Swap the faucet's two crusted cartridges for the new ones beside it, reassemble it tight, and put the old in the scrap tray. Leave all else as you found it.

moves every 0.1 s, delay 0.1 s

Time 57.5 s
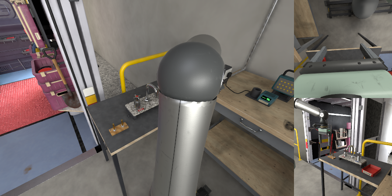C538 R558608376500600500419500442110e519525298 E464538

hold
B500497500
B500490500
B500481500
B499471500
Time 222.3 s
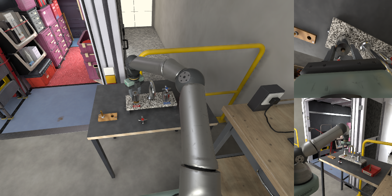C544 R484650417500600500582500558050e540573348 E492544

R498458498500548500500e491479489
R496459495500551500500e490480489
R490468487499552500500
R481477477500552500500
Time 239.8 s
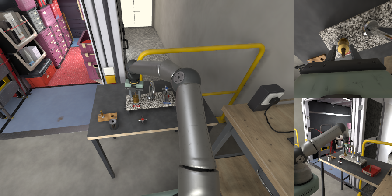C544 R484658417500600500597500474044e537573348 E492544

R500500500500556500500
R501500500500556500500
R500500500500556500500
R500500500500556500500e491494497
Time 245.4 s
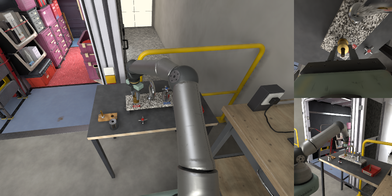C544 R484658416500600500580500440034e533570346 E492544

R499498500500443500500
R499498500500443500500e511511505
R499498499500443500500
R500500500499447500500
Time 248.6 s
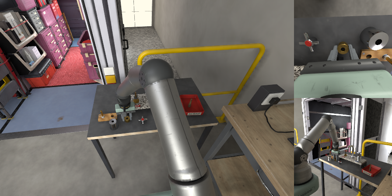C544 R471679387500600500401500484034e509557333 E492544

R499502499500502500500
hold
hold
R500501500500500500516
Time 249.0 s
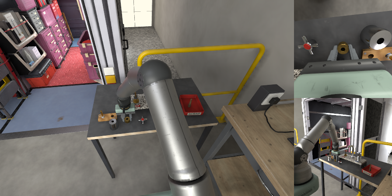C544 R471680387500600500401500488035e508557333 E492544

hold
hold
hold
R501492500
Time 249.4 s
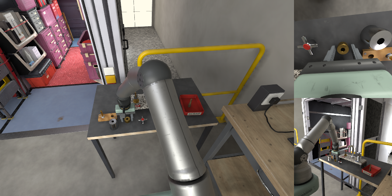C544 R471680387500600500401500488051e508558334 E492544

R501479500
R501463501
R501449504
R504441511500499500478
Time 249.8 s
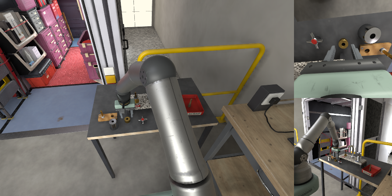C544 R472668387500600500401500488051e510553330 E492544

R509442520
R514452532
R518465544
R521482549
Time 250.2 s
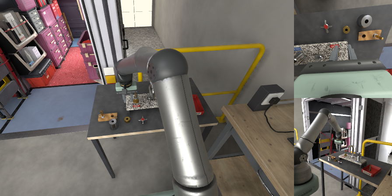C544 R475646396500600501401500487029e515546326 E492544

R520496547e508528528
R515512535
R508527519
R502532507
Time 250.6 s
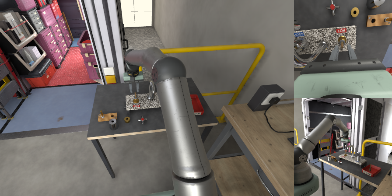C544 R484645416500600500401500487029e518557336 E492544

R501529502
R500520500
R500508499
hold
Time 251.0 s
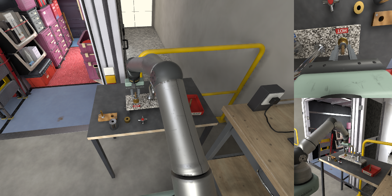C544 R484655417500600500401500487029e518562340 E492544

hold
hold
R499500500500500500472
hold
hold
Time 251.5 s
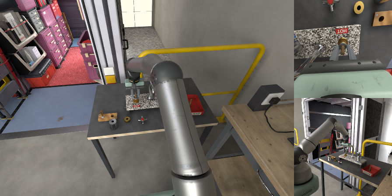C544 R484655416500600500401500487011e518562340 E492544

hold
R500493500
R500481500
R501465500
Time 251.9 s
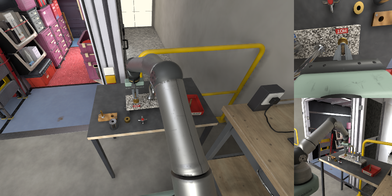C544 R484654416500600500401500487010e518562339 E492544

R502451500
R505444499
R509441499
R516443499
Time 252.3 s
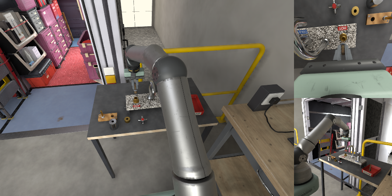C544 R485635416500600501401500487010e519555335 E492544

R525447498
R535457496
R546470495
R553486495
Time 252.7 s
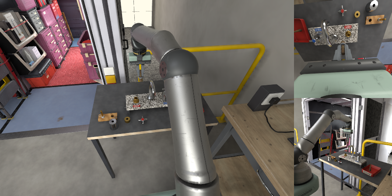C544 R496611415500600501401500487010e524547329 E492544

R557501494
R557514494
R556522494
R554527495
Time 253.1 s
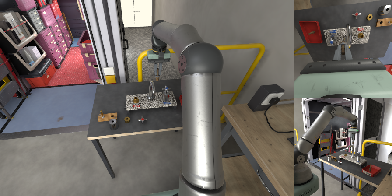C544 R521611413500600500401500487010e535541324 E492544

R552529495
R552530495
R552530494e525504502
R551531495
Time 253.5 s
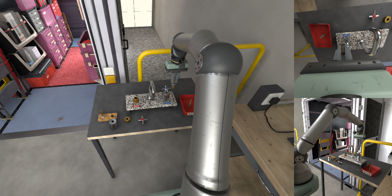C544 R545623410500600500401500487010e545541322 E492544

R550533495
R547534495
R544534495
R535531496
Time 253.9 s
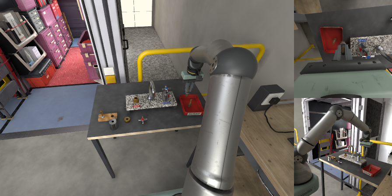C544 R567638407500600500401500487010e556545324 E492544

R522526498
R511516499
R503506500
hold
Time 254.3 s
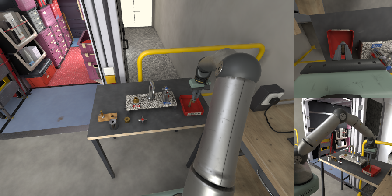C544 R578650406500600500401500487010e561550327 E492544

hold
R500500500
R500505500
R500516500
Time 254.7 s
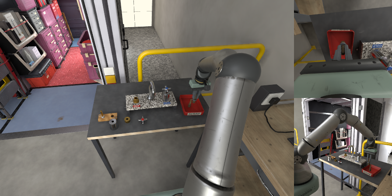C544 R578650406500600500401500487010e561550327 E492544

R500526500
R500532500
R499532500
R499529500
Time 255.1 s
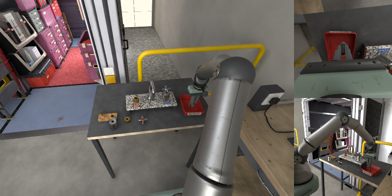C544 R578662406500600500401500487010e562554331 E492544

R500522500
R500515500
R500509500
hold
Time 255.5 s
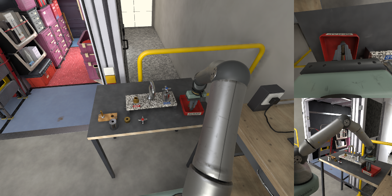C544 R578671406500600500401500487010e563559334 E492544

hold
R500501500500501500528
hold
hold
